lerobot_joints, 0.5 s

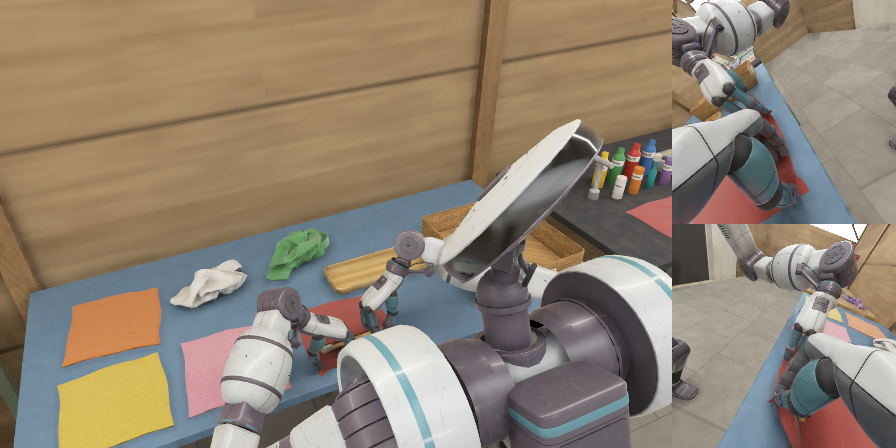R joints 68 38 -54 99 90 -78 -40, 605 -59 853, -21 0 -98, 0 100 0, 0, tips 21 49 153, 29 63 154, 5 58 153. L joints 48 32 -31 106 70 -85 -49, 600 93 820, 0 0 -100, 0 100 0, 48, tips 22 -23 153, 30 -92 154, 6 -92 154. Torso joints 481. Base. Camera -342 420 1898, 78 -30 -55, -38 -92 -4
{"right_j1.pos": 67.8, "right_j2.pos": 37.6, "right_j3.pos": -54.4, "right_j4.pos": 98.9, "right_j5.pos": 89.7, "right_j6.pos": -77.7, "right_j7.pos": -39.5, "right_grip.pos": 0, "right_thumb_x.pos": 20.8, "right_thumb_y.pos": 49.0, "right_thumb_z.pos": 152.8, "right_index_x.pos": 29.0, "right_index_y.pos": 62.5, "right_index_z.pos": 154.2, "right_middle_x.pos": 4.5, "right_middle_y.pos": 58.2, "right_middle_z.pos": 153.4, "left_j1.pos": 48.4, "left_j2.pos": 31.7, "left_j3.pos": -31.4, "left_j4.pos": 105.9, "left_j5.pos": 70.4, "left_j6.pos": -85.0, "left_j7.pos": -49.0, "left_grip.pos": 40, "left_thumb_x.pos": 21.5, "left_thumb_y.pos": -23.5, "left_thumb_z.pos": 153.2, "left_index_x.pos": 29.9, "left_index_y.pos": -91.7, "left_index_z.pos": 154.4, "left_middle_x.pos": 5.9, "left_middle_y.pos": -92.3, "left_middle_z.pos": 154.2, "t1.pos": 480.7, "forward.pos": 0.0, "left.pos": 0.0, "turn_left.pos": 0.0}

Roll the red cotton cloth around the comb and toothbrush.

{"right_j1.pos": 67.8, "right_j2.pos": 37.5, "right_j3.pos": -54.3, "right_j4.pos": 98.8, "right_j5.pos": 89.7, "right_j6.pos": -77.7, "right_j7.pos": -39.5, "right_grip.pos": 0, "right_thumb_x.pos": 25.8, "right_thumb_y.pos": 81.2, "right_thumb_z.pos": 137.9, "right_index_x.pos": 28.7, "right_index_y.pos": 41.4, "right_index_z.pos": 143.8, "right_middle_x.pos": 6.8, "right_middle_y.pos": 49.0, "right_middle_z.pos": 147.9, "left_j1.pos": 48.1, "left_j2.pos": 31.7, "left_j3.pos": -31.4, "left_j4.pos": 105.6, "left_j5.pos": 70.5, "left_j6.pos": -84.7, "left_j7.pos": -49.4, "left_grip.pos": 20, "left_thumb_x.pos": 21.7, "left_thumb_y.pos": -30.3, "left_thumb_z.pos": 153.4, "left_index_x.pos": 29.9, "left_index_y.pos": -84.6, "left_index_z.pos": 154.5, "left_middle_x.pos": 5.9, "left_middle_y.pos": -84.6, "left_middle_z.pos": 154.2, "t1.pos": 480.5, "forward.pos": 0.0, "left.pos": 0.0, "turn_left.pos": 0.0}
